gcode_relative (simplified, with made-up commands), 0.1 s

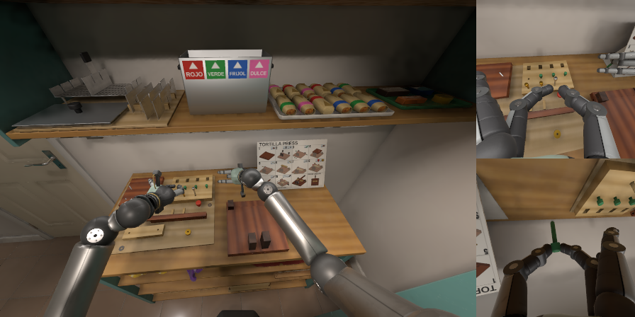R 708 19 188, 70 29 -65, -31 94 9, 8, tips 0 -13 144, 23 84 143, 0 13 146, -23 78 145. L 558 263 271, 82 -9 -56, -10 -99 1, 7, tips 0 14 145, 23 -103 129, 0 -11 147, -23 -100 131. Base. Head 0 41. Camera 139 2 797, 75 0 -66, 0 -100 0

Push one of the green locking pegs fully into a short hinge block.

T1 G91 G1 X-0.8 Y-21.3 Z0.0 A4.9 B-0.4 C0.3 S0.0
T2 G91 G1 X1.6 Y-15.0 Z-10.2 A2.3 B-0.8 C-7.5 S7.5
